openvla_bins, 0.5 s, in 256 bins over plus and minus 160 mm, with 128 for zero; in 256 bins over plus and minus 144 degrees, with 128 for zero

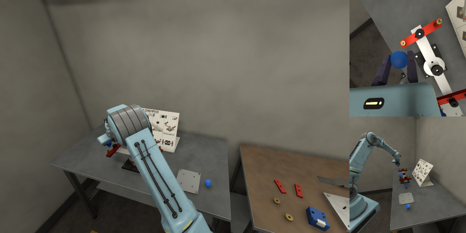R -380 141 805, -45 57 69, 57 -41 71, 35. Base. Camera 747, 0 -87 -50

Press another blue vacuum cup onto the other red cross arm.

118 143 146 127 126 127 124 128 128 128
